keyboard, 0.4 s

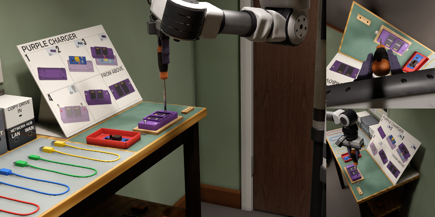R -12 325 1614, 0 100 0, 23 0 -97, 32. Camera 518, -1 29 96, 100 5 0

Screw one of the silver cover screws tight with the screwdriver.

> s1 e16 x10
